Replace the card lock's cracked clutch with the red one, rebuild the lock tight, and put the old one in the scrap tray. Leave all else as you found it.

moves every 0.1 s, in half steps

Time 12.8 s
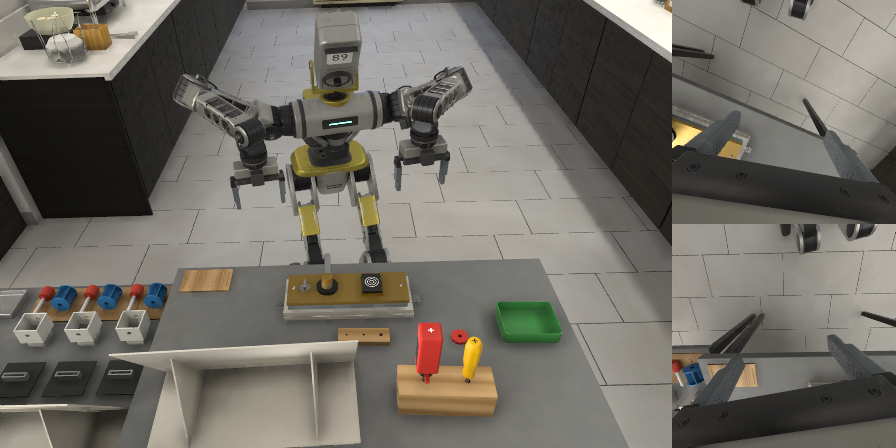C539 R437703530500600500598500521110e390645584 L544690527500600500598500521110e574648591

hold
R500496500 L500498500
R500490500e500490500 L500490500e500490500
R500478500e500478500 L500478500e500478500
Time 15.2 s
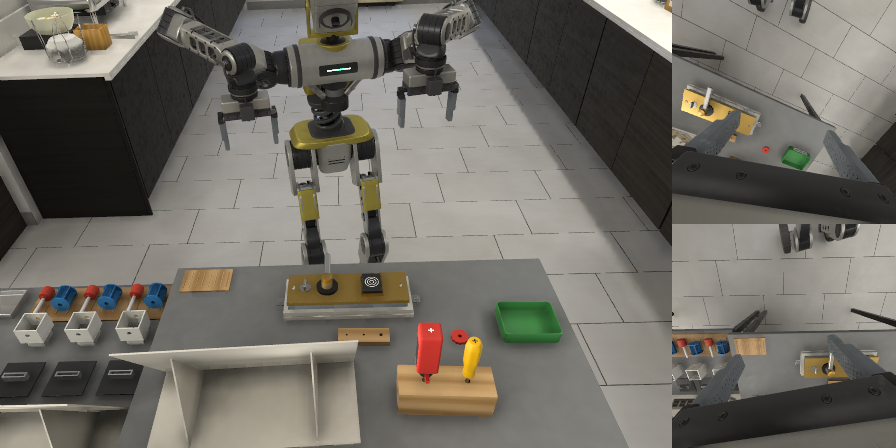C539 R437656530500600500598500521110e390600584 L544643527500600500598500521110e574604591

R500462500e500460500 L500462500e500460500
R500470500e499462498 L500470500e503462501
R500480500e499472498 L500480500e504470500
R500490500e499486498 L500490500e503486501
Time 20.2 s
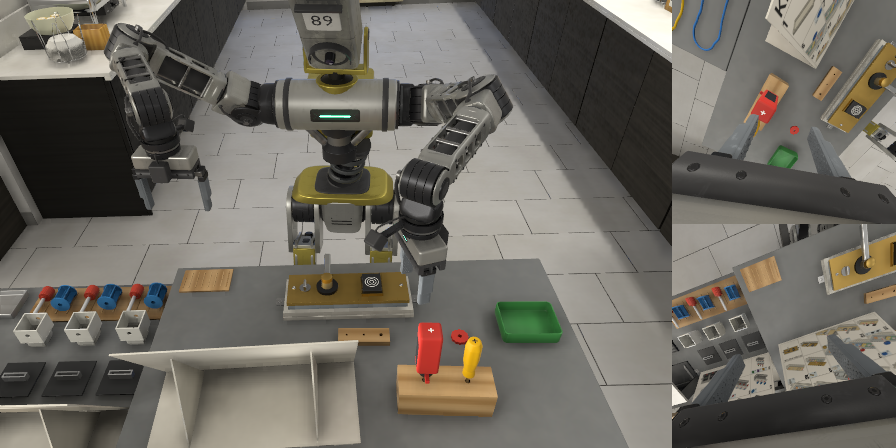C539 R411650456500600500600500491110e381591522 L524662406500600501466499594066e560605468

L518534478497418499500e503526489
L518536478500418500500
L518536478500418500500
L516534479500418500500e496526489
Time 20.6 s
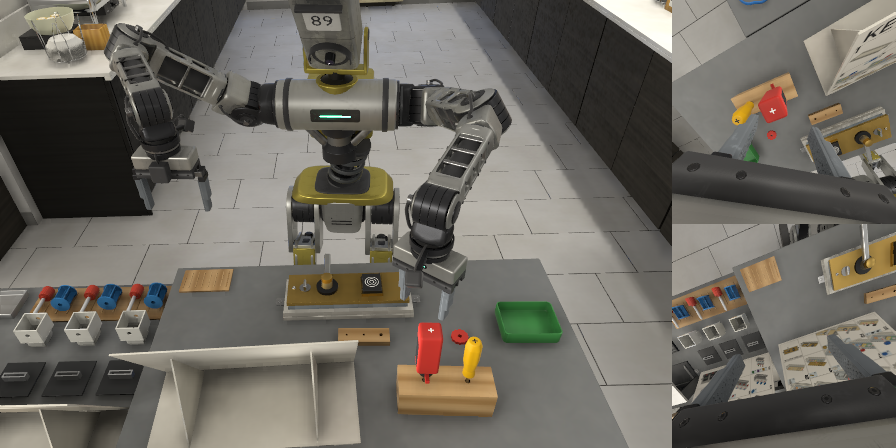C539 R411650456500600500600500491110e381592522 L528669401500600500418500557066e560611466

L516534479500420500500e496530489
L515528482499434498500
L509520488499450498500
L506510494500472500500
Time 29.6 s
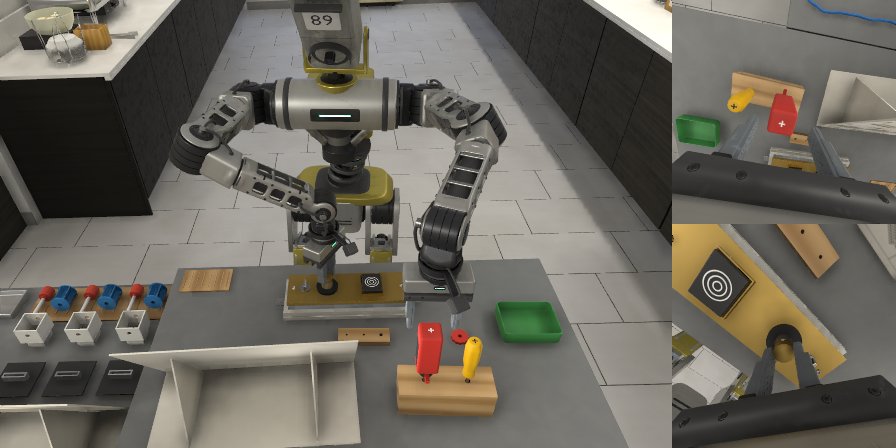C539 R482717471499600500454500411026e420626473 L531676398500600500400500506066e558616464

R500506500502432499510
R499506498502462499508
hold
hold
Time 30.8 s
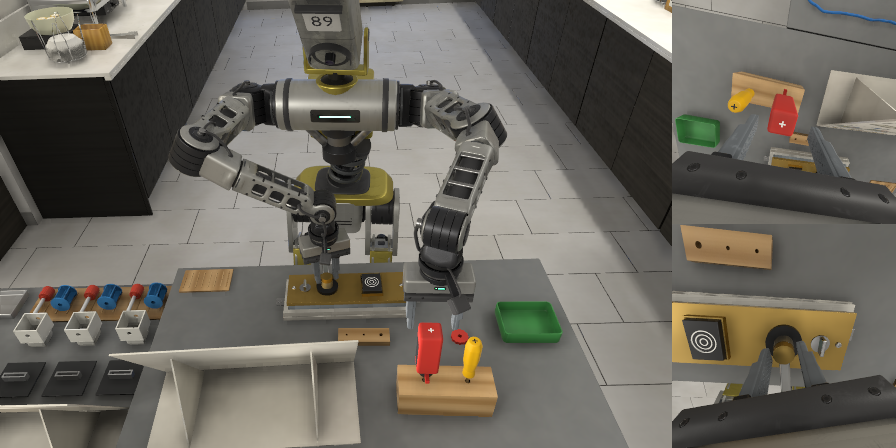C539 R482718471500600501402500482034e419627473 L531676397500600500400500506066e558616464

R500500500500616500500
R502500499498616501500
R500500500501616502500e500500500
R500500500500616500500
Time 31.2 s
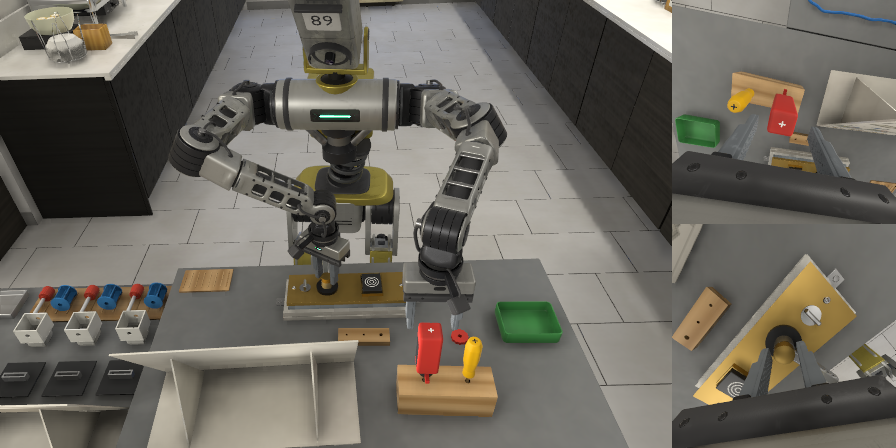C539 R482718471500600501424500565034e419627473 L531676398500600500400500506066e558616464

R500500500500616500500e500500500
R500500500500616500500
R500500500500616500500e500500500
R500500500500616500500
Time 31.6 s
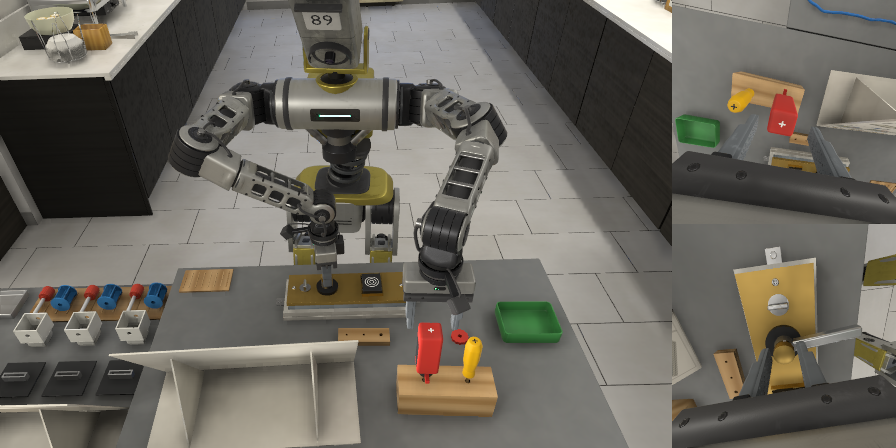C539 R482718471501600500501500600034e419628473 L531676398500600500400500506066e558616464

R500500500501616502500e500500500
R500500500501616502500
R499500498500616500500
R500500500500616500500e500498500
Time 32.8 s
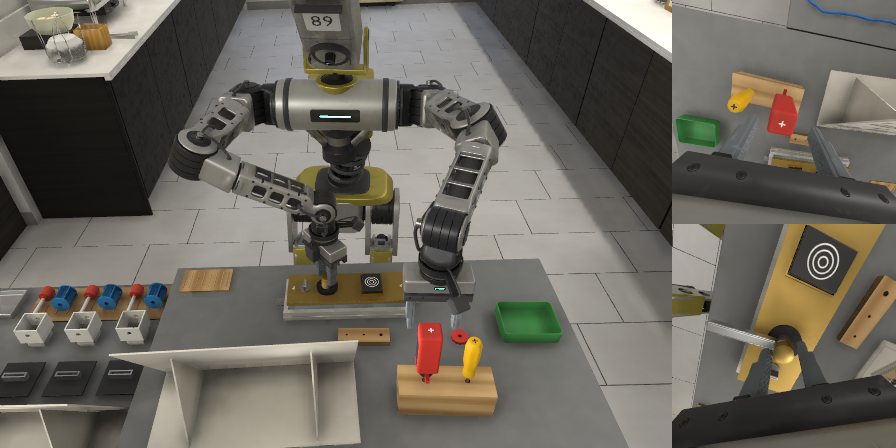C539 R482718471500600500551500414034e418630473 L531676397500600500400500506066e558616464

R500502500500572500466e500500500
R500500500500540500500
hold
R500500500500502500500
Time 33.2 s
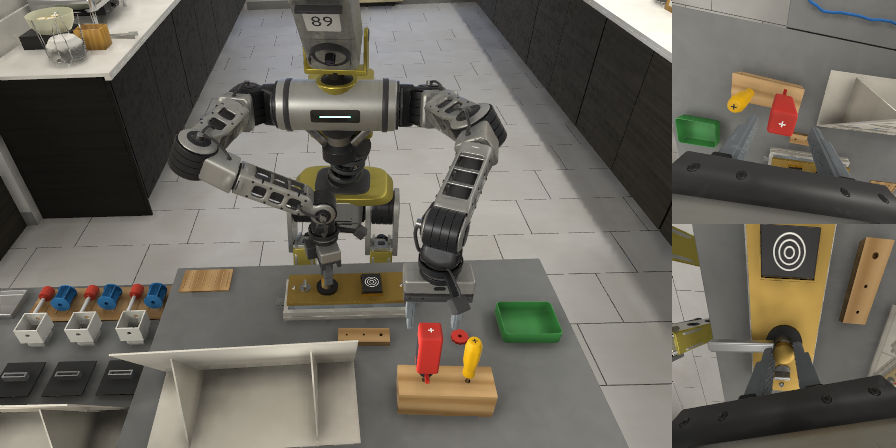C539 R482718471500600500528500404026e418630473 L531676397500600500400500506066e558616464

hold
hold
R500500500500472500500
R500500500500440500500
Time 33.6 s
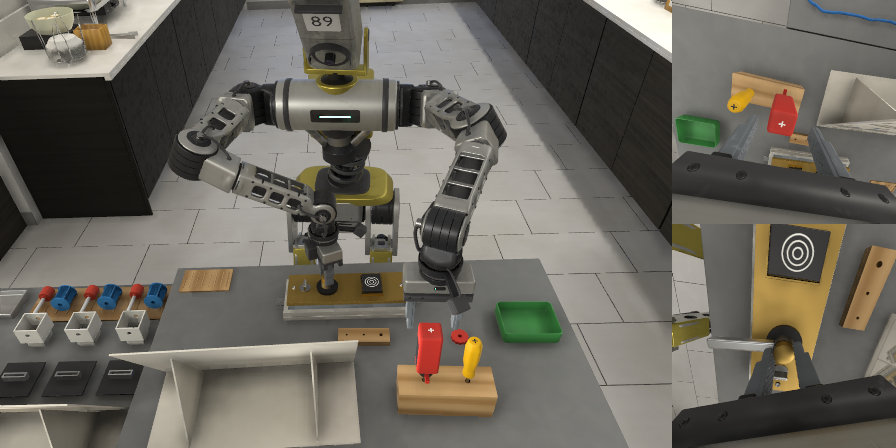C539 R482718471500600500541500409026e418630473 L531676398500600500400500506066e558616464

R500500500500414500500
R500500500500394500500e504492500
R500500500500386500500
R500500500500384500500
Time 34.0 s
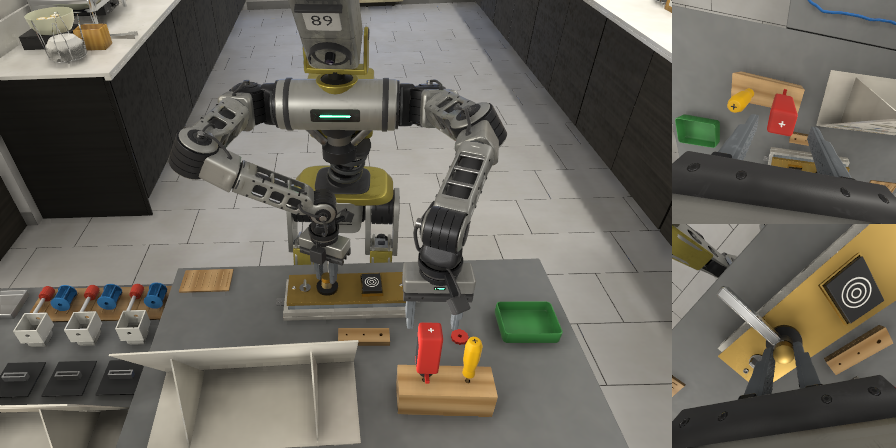C539 R482718471500600500594500465026e419629473 L531676398500600500400500506066e558616464

R500500500500384500500e500496500
R500500500500384500500
R500500500500384500500
R500500500500384500500e504494500
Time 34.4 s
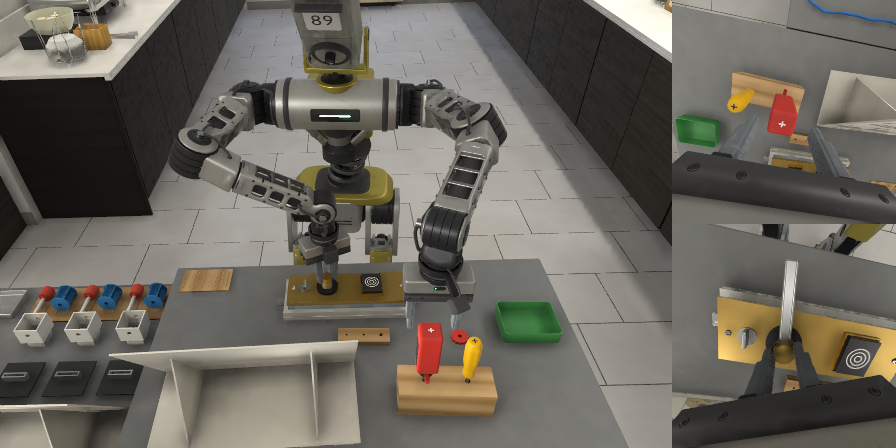C539 R482718471500600500587500550026e418629473 L531676398500600500400500506066e558616464

R500500500500384500500
R500500500500384500500
R500500500500384500500e500498500
R500500500500384500500
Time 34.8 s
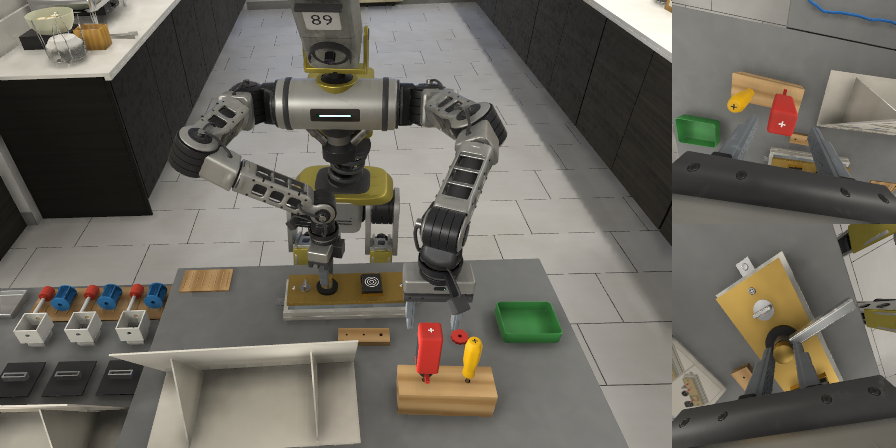C539 R482718471500600500517500599026e419628473 L531676398500600500400500506066e558616464

R500500500500384500500e503492501
R499500498500384500500
R499500498500384500500
R500500500500384500500e502500499
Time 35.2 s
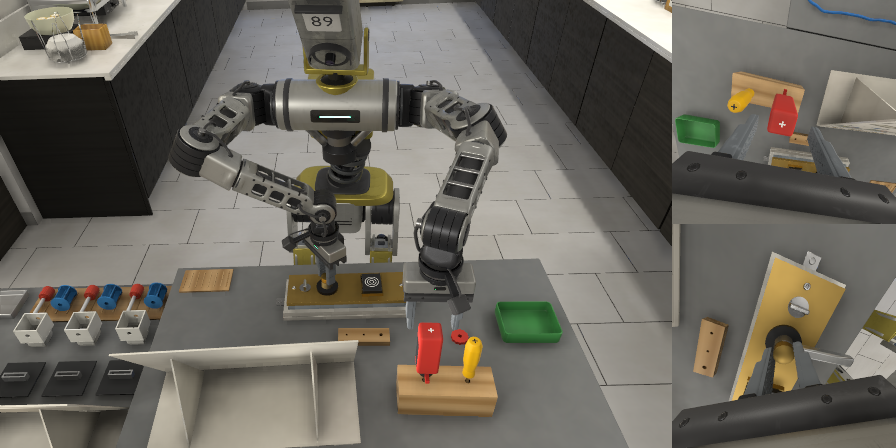C539 R482718471500600501435500576026e419628473 L531676398500600500400500506066e558616464

R500500500499384498500
R500500500499384498500e498494501
R500500500500384500500
R500500500500384500500
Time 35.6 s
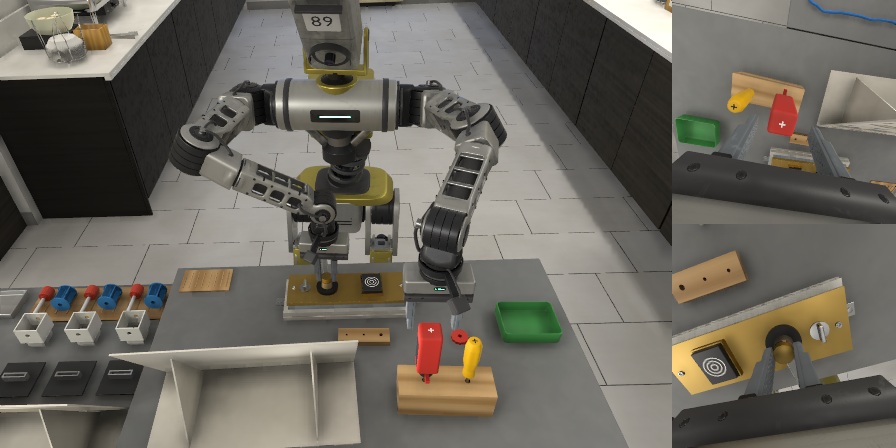C539 R482718471500600501400500499026e419627473 L531676397500600500400500506066e558616464

R500500500500384500500e502500499
R500500500500384500500
R500500500500384500500e504498500
R500500500502386499500
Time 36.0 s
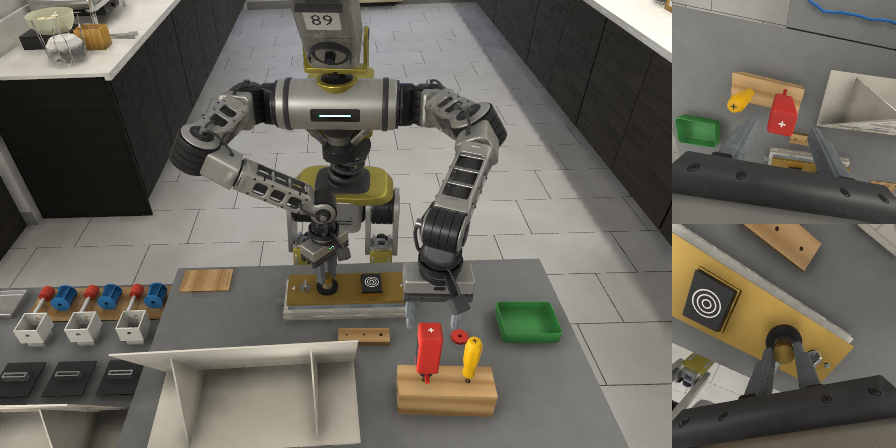C539 R482718471500600500437500423026e420627473 L531676398500600500400500506066e558616464

R500500500502404499500
R500500500500428500510e504498500
R500500500500460500508
hold
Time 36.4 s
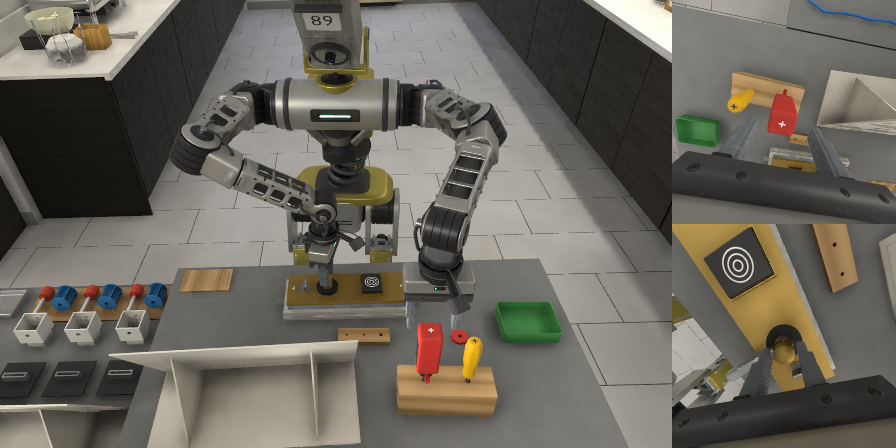C539 R482718471499600500476500403034e420627473 L531676398500600500400500506066e558616464

hold
R500500500500506500500
R500500500500528500500
R500500500500556500500
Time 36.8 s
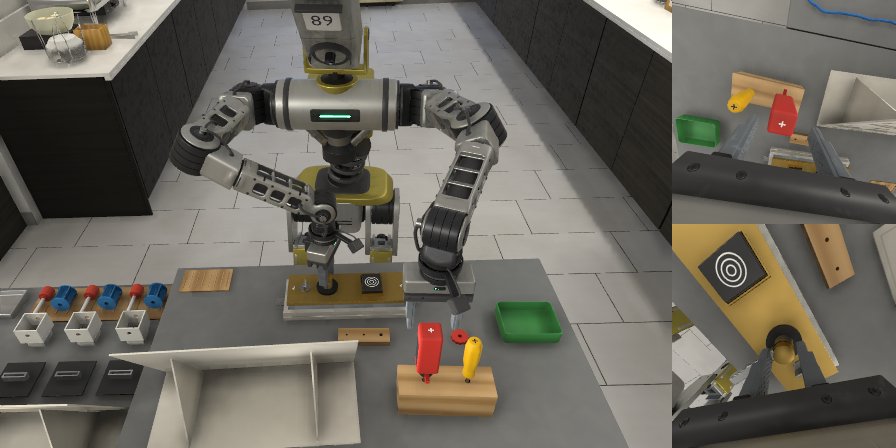C539 R482718471500600501462500407034e420627473 L531676398500600500400500506066e558616464

R500500500500584500500e500498500
R500500500500604500500
R500500500500614500500e498496501
R500500500500616500500
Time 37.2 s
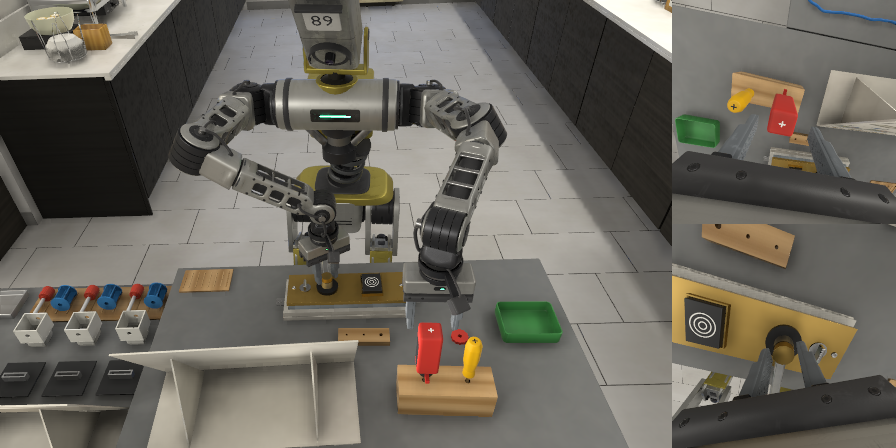C539 R482718471500600501408501461034e419627473 L531676398500600500400500506066e558616464

R500500500500616500500
R500500500501616502500e502502499
R500500500501616502500
R502500499500616500500
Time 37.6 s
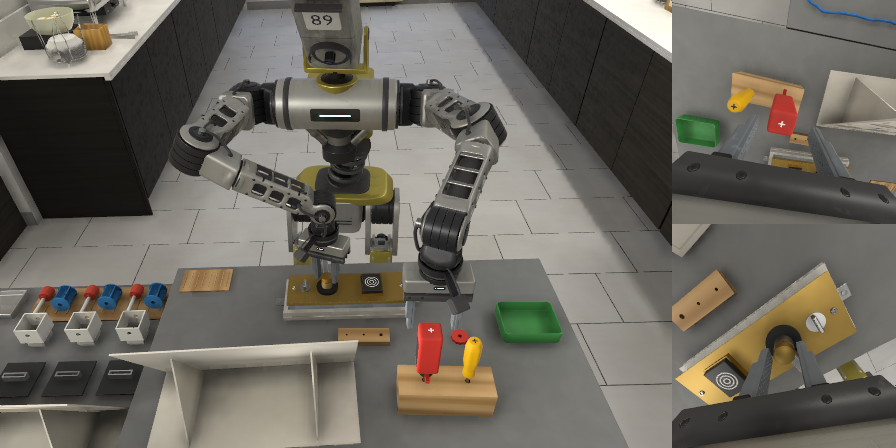C539 R482718471500600501411500546034e419627473 L531676398500600500400500506066e558616464

R500500500500616500500e498496501
R500500500500616500500
R500500500501616502500
R500500500501616502500
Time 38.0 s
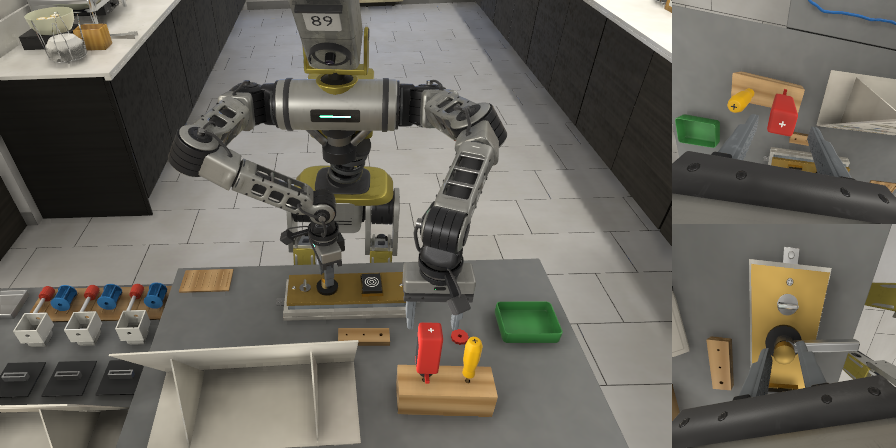C539 R482718471500600501479499598034e419628473 L531676398500600500400500506066e558616464

R500500500500616500500e500498500
R500500500500616500500
R500500500500616500500
R500500500500616500500e500500500
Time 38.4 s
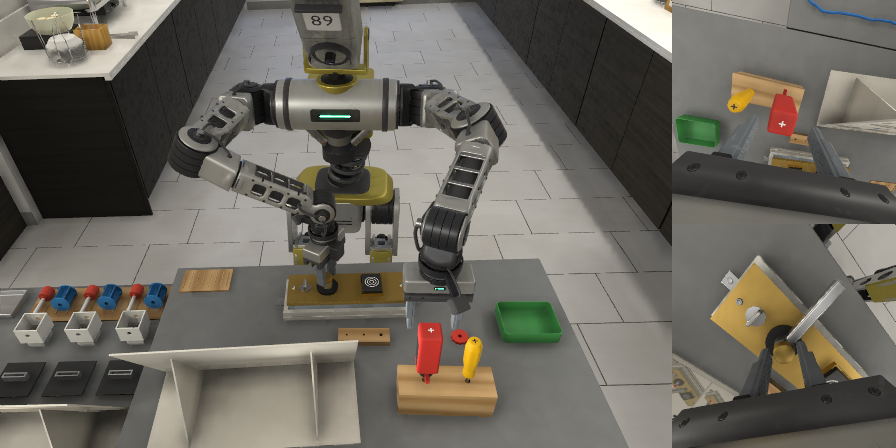C539 R482718471501600500562500579034e418628473 L531676397500600500400500506066e558616464

R500500500501616502500
R500500500501616502500
R500500500500616500500e500502500
R500500500500616500500
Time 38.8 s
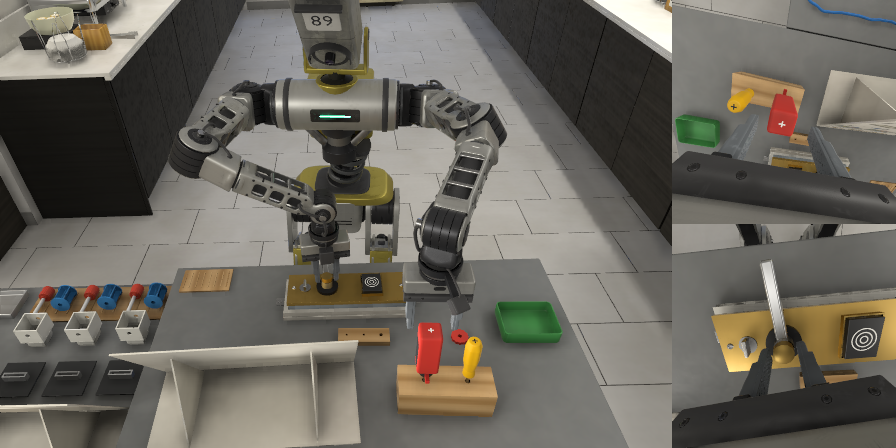C539 R482718471500600500600500503034e419628473 L531676398500600500400500506066e558616464

R500500500500616500500
R500500500500616500500e500500500
R500500500500616500500
R500500500500612500500
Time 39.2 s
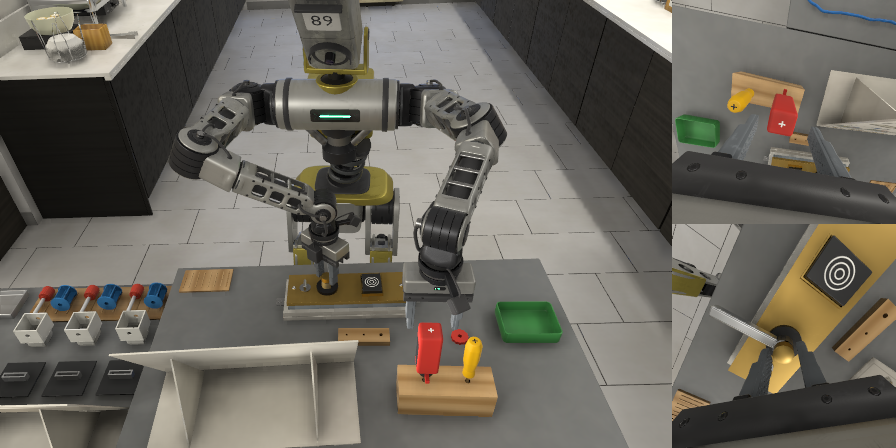C539 R482718471500600500566500425034e419629473 L531676398500600500400500506066e558616464

R500500500500594500500e500502500
R500500500500572500466
R500500500500540500500
hold
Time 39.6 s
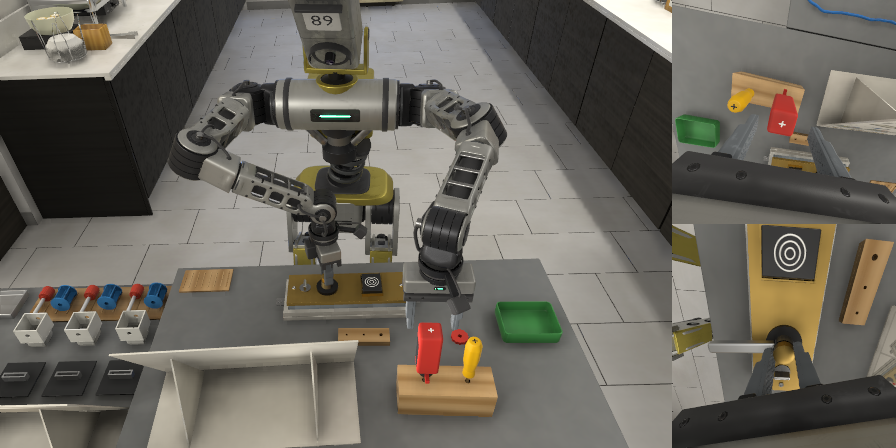C539 R482718471500600500528500404026e418629473 L531676398500600500400500506066e558616464

hold
hold
hold
R500500500500472500500
R500500500500442500500
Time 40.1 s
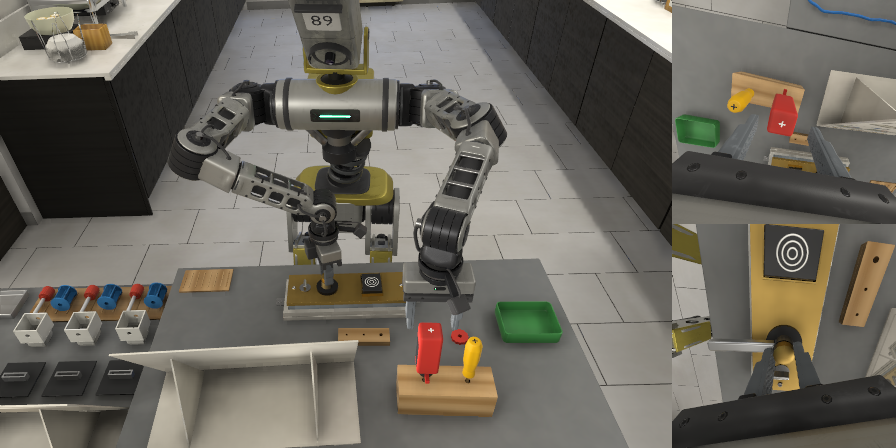C539 R482718471500600500536500407026e418630473 L531676398500600500400500506066e558616464

R500500500500414500500e504494500
R500500500500396500500
R500500500500386500500
R500500500500384500500e504496500
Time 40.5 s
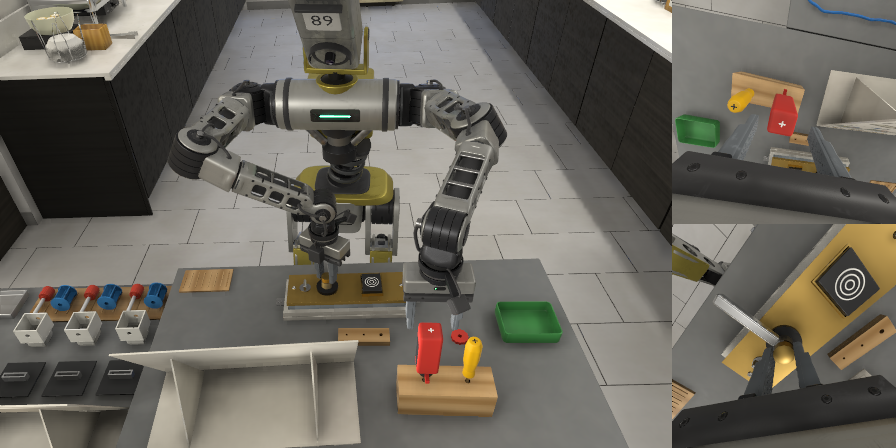C539 R482718471500600500589500455026e418629473 L531676398500600500400500506066e558616464

R500500500500384500500
R500500500500384500500
R499500498500384500500e504496500
R499500498500384500500
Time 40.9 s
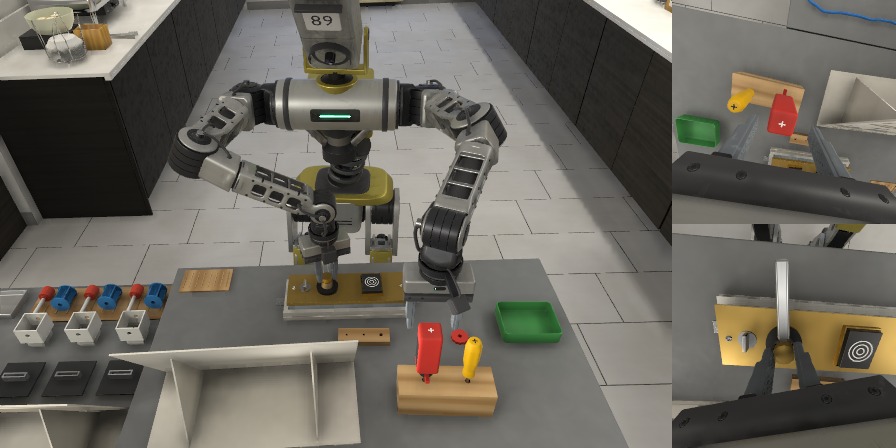C539 R482718471500600501592500540026e419628473 L531676397500600500400500506066e558616464

R500500500499384498500
R500500500499384498500e503494501
R500500500497384499500
R502500499498384501500
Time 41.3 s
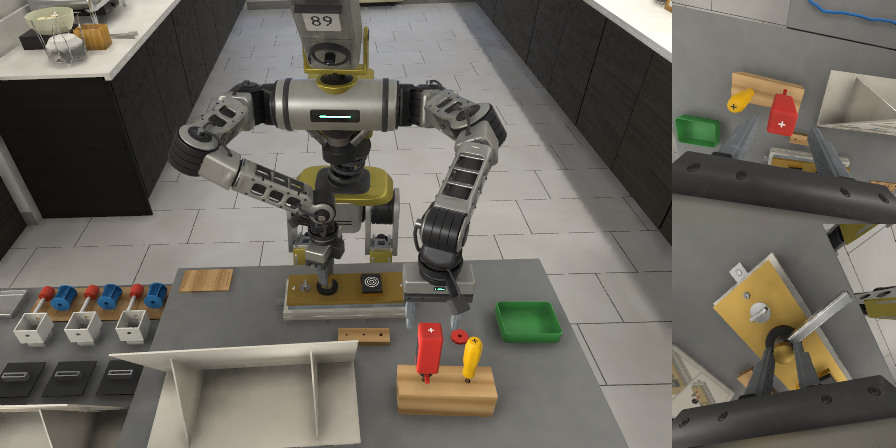C539 R482718471501600500528500596026e419627473 L531676398500600500400500506066e558616464

R501500497500384500500e502498499
R501500497499384498500
R500500500499384498500
R500500500499384498500e503496501
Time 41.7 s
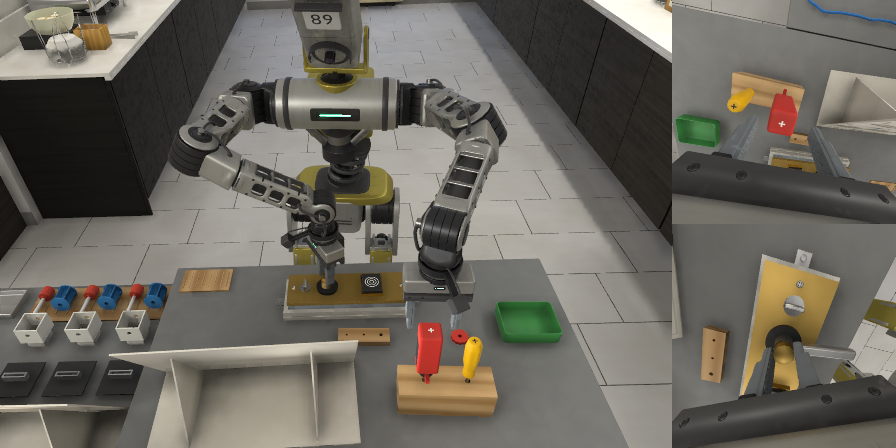C539 R482718471500600501444499583026e419628473 L531676398500600500400500506066e558616464

R500500500499384498500
R500500500499384498500
R502500499500384500500e502500499
R502500499500384500500
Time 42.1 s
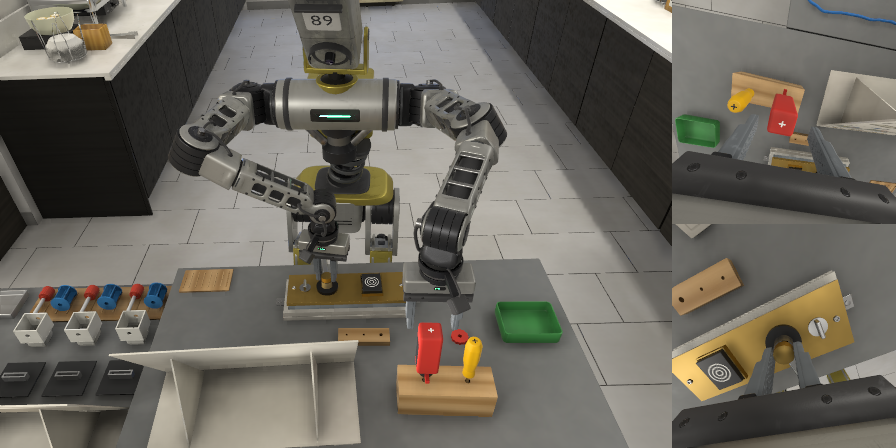C539 R482718471500600501401500510026e419627473 L531676397500600500400500506066e558616464

R500500500499384498500e503494501
R500500500499384498500
R500500500500384500500
R500500500502386499500
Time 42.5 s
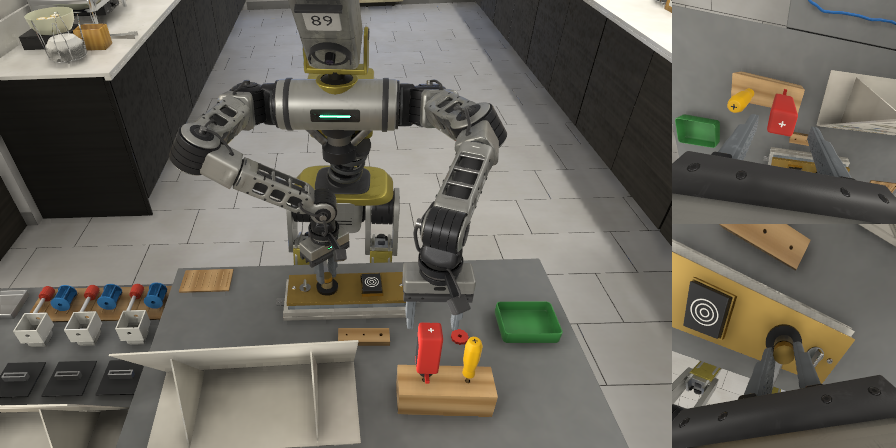C539 R482718471499600500429500430026e420627473 L531676398500600500400500506066e558616464

R500500500502404499500e500498500
R500500500500428500510
R500500500500460500508
R500500500502492499500
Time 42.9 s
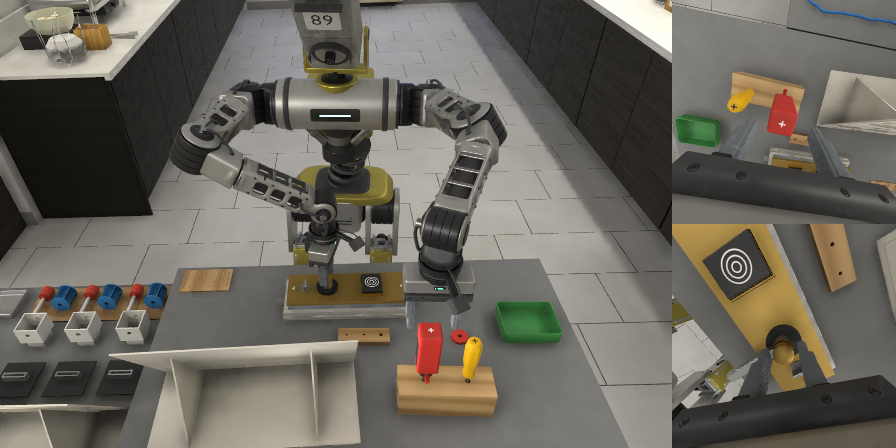C539 R482718471499600500476500403034e420626473 L531676398500600500400500506066e558616464

R500500500500526500500
R500500500500556500500
R501500502500586500500e500500500
R500500500500606500500
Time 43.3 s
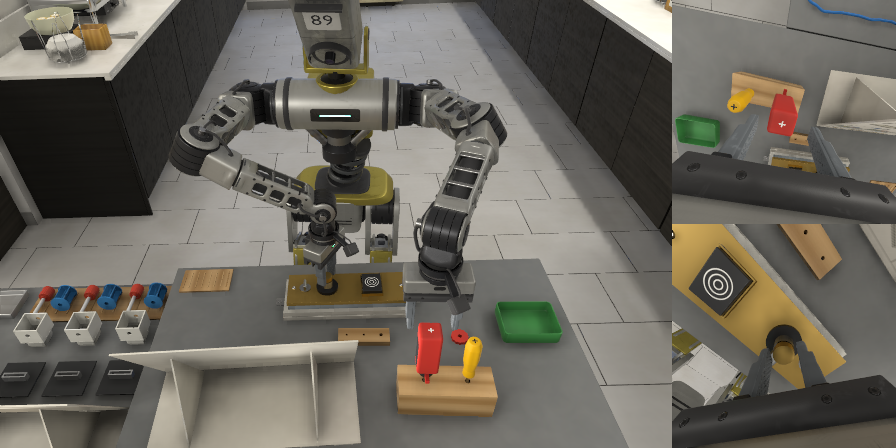C539 R482718471500600501440500420034e419627473 L531676398500600500400500506066e558616464

R500500500500614500500e498496501
R500500500500616500500
R500500500501616502500
R500500500501616502500e502500499
